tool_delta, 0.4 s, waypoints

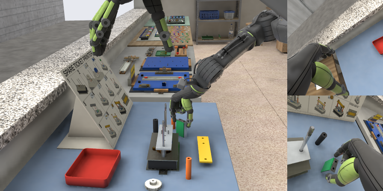R 115 458 1032, -1 100 -2, -63 1 78, 33, tips 15 14 125, 15 79 126, 7 44 71, -10 40 63, -21 39 56. L -19 104 554, 0 100 0, 100 0 -5, 96, tips 15 12 123, 21 -106 124, 4 -106 125, -13 -107 122, -28 -104 102. Base. Camera 513, -1 33 94, 100 3 0

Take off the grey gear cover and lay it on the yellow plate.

R501499468500500500498t500501500i500500500m500499503r500500503l500500502 L500500500500500500500 B500500500
